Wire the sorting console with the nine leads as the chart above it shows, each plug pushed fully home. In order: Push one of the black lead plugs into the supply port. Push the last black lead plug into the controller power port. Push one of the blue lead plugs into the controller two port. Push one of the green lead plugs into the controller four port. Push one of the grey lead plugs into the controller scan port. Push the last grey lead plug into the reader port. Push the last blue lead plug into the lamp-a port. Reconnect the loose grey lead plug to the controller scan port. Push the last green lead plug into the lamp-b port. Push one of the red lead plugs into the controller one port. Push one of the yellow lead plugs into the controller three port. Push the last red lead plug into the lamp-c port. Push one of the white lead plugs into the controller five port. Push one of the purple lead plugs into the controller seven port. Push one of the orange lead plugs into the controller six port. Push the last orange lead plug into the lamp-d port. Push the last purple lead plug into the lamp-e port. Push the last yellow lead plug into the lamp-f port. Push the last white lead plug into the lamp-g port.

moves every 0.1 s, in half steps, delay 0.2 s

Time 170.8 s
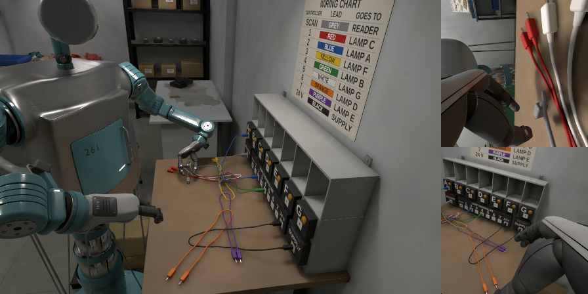C527 R454599359494585552597492524096t515488623i521606624m504606625e366563303 L470661502516564425598500521017t516476625i515431625m507457574e424602552

L498522501
hold
L500500500500500500500
hold
hold
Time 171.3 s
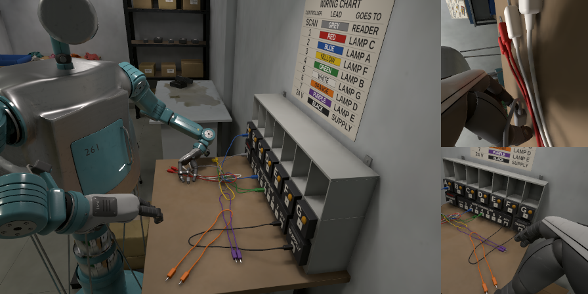C527 R454599359494585552597492524096t515488623i521606624m504606625e366563303 L470670502514561422598500518017t516476625i515431625m507457574e426606549

Lt500494500i500504500
hold
Lt500494500i500504500
Lt500495499i500504500
Lt500495499i500504500
Lt499495500i500504500
Li500505500
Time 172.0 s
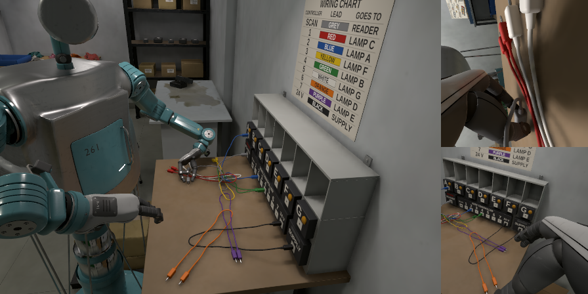C527 R454599359494585552597492524096t515488623i521606624m504606625e366563303 L470670502514561422598500518008t516469625i516436625m507457574e427606549

Lt499497500i500505500
Lt500499500i500501500
Lt501494498i501505498m500500499
Lt502489496i502509496m500500497
Lt502487495i502512495
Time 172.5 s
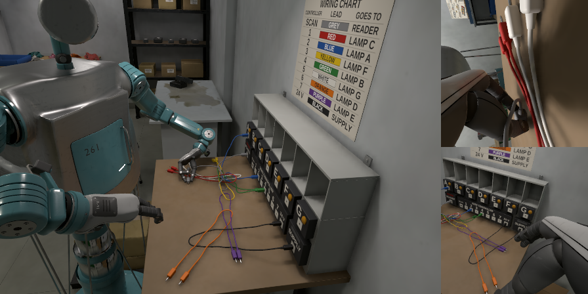C527 R454599359494585552597492524096t515488623i521606624m504606625e366563303 L470670502514561422598500518002t515465625i515440626m507457574e427606549

Lt501488496i502512496m500500497
Lm500500497
Lm500500497
Lm500500497
hold
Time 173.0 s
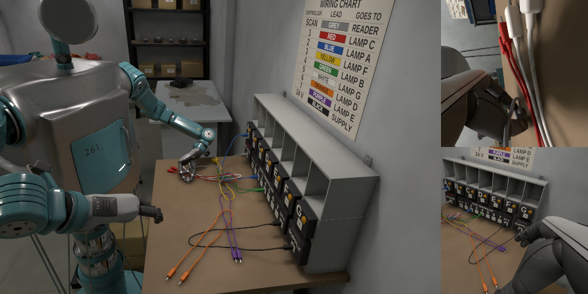C527 R454599359494585552597492524096t515488623i521606624m504606625e366563303 L470670502514561422598500518000t515463624i516441625m507456570e427606549

Lm500500497
hold
Lm500500497
hold
Lt502486495i502514495m500499498
Lt502485495i502515495e515480514
Li502515494m500499498e530458528
Le538448532
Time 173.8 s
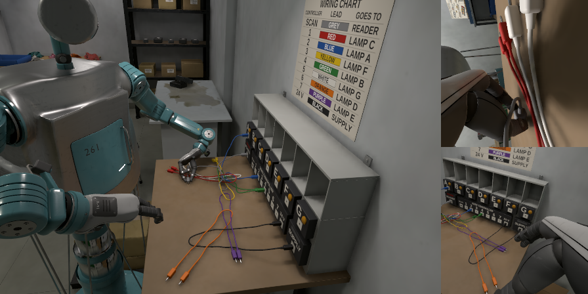C527 R454599359494585552597492524096t515488623i521606624m504606625e366563303 L470670502514561422598500518000t515464624i516441625m507456564e427606549

Le540450525
Lt502484494e542452520
Le543454515
Le544456511
Le540462506
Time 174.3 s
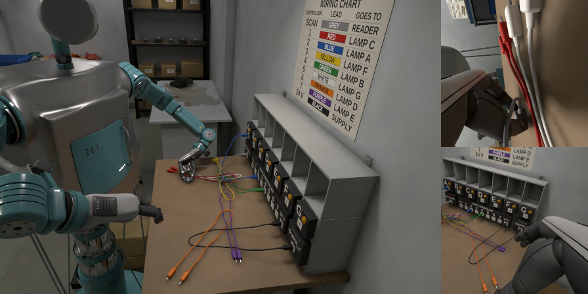C527 R454599359494585552597492524096t515488623i521606624m504606625e366563303 L470670502514561422598500517000t515464624i516441625m507455562e436594556

Le537468503
Le534472499
L500500500e531476498
Le528480497
Le524482496
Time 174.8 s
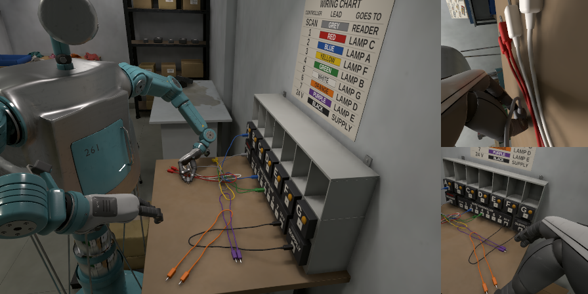C527 R454600359494585552597492524096t515488623i521606624m504606625e366564303 L470670502514561422598500518000t515463624i516441625m507455562e445584557

Le522486495
Le520488496
Le518488496
Le515492495
Le515492495
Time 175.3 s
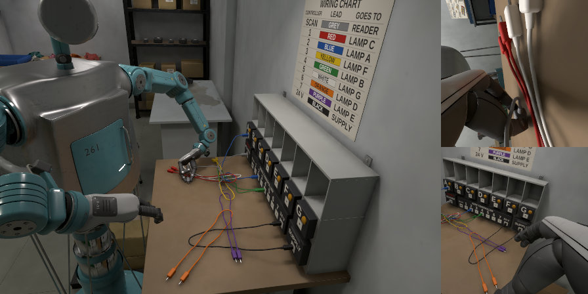C527 R454599359494585552597492524096t515488623i521606624m504606625e366563303 L470670502514561422598499518000t515463624i516441625m507455562e452580556

hold
Le515492495
hold
Le513492496
Le518492492
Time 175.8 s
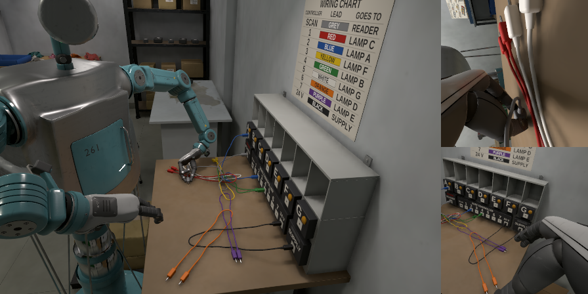C527 R454599359494585552597492524096t515488623i521606624m504606625e366563303 L470670502514561422598500518000t515463624i516441625m507455562e455577555

hold
L500486500
L498462501
L500430500
L498404501
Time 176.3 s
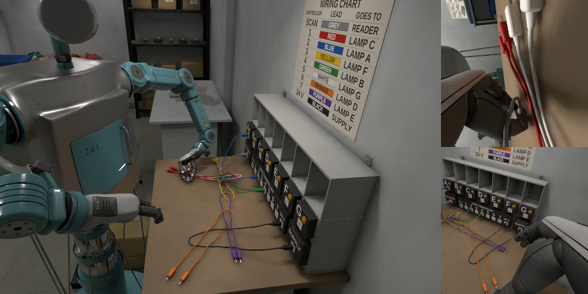C527 R454599359494585552597492524096t515488623i521606624m504606625e366563303 L470669502514561422598499518000t515463624i516441625m507455562e458575555

L504398501501488502500
L511410501499470503500e440434528
L520434502498454501500e436448523
L528460501498442501500e444460516
L537478503498436501500
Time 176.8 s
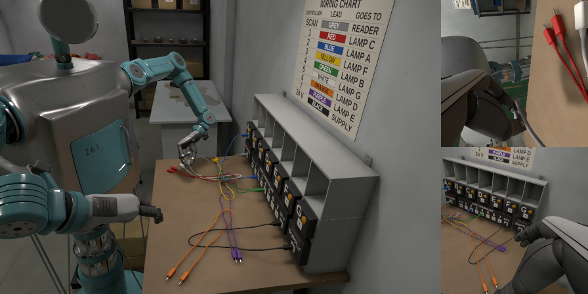C527 R454600359494585552597492524096t515488623i521606624m504606625e366563303 L471647503522562425596500527000t515463624i516441625m507455562e447558561

L542488505500436500500
L549492507500436500500
L553496508500434500500
L558500510499434498500
L561502513499434498500
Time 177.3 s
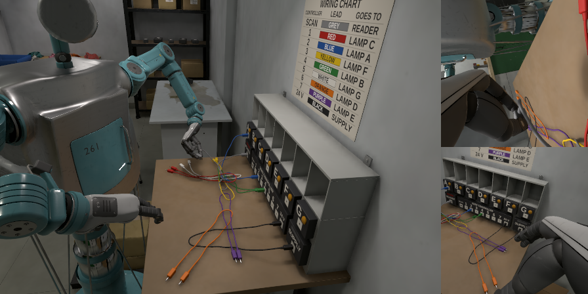C527 R454600359494585552597492524096t515488623i521606624m504606625e366563303 L483640504558562447567500574000t515463624i516441625m507455562e435551564

L562508515500438500500e462538506
L560512516500444500500
L559512514502448499500
L556512515510454499500
L549516513517460501500
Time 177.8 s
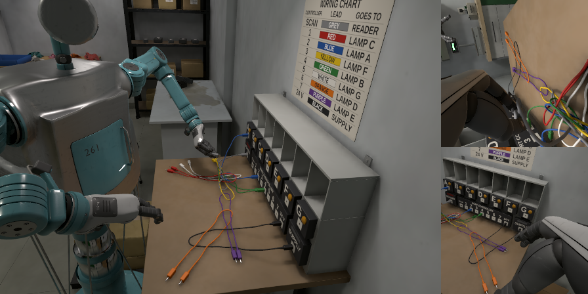C527 R454600359494585552597493524096t515488623i521606624m504606625e366564303 L499641509578562487516500599000t516463624i516441625m507455562e427557565

L538514506530472503500
L522508497546486506500e527534493
L513504496559496508500e580482499
L512502498566500508500e616454495
L510502499566500508500e640446479
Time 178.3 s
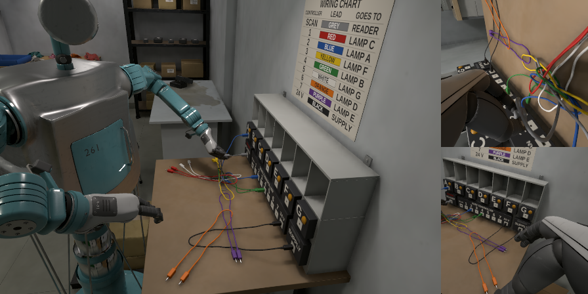C527 R454599359494585552597492524096t515488623i521606624m504606625e366564303 L510645513575561524487479597000t516463624i516441625m507455562e422575564

L509502495564500508500t501485495
L509502495564500508500
L508504497566500508500e637480425
L508506497566498510500e620506416
L505508496565498510500e598526415
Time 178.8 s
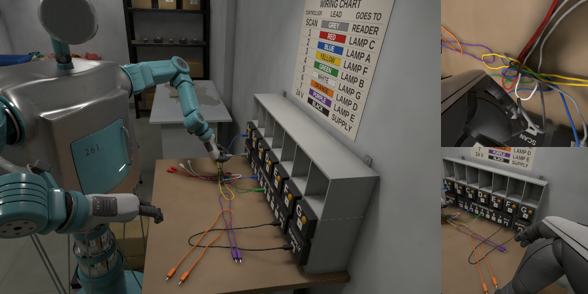C527 R454599359494585552597492524096t515488623i521606624m504606625e366563303 L512645513572543555490428569000t515463624i516441625m507455562e457563557

L506508498565500510500e576542418
L506510500566500510500e560554421
L524524503556498509500e547552425
L552548506535498505500e528550440
L568560509518500503500e513546458
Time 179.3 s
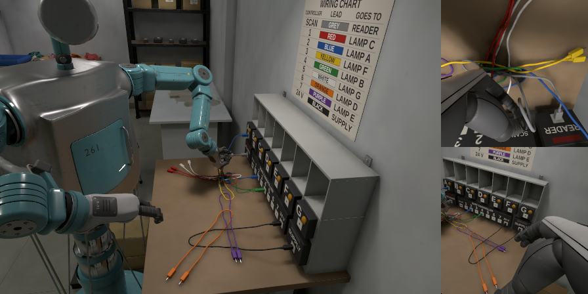C527 R454599359494585552597492524096t515488623i521606624m504606625e366564303 L514645514570514570496403523000t515463624i516441625m507455562e481570536

L563560511
L551546508
L539532504
L524520503
hold
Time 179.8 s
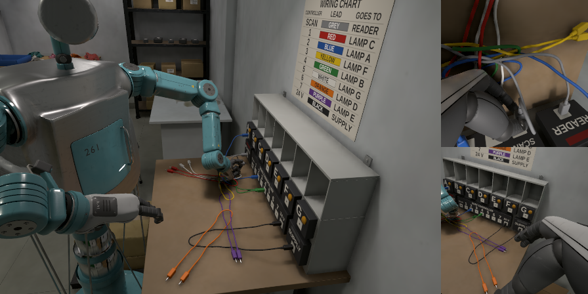C527 R454599359494585552597492524096t515488623i521606624m504606625e366563303 L527656516569499573500400499000t515463624i516441625m507455562e485581524

L503502501
hold
hold
hold
L508498499497496499500
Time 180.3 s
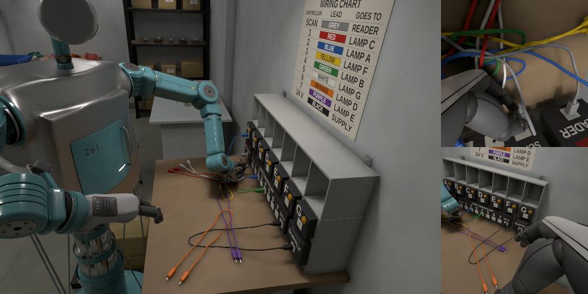C527 R454599359494585552597492524096t515488623i521606624m504606625e366563303 L532660516569500572500400500000t515463624i516441625m507455562e486582523

L517496501492492496500
L517496501
L513498502
L509500501
L507500502
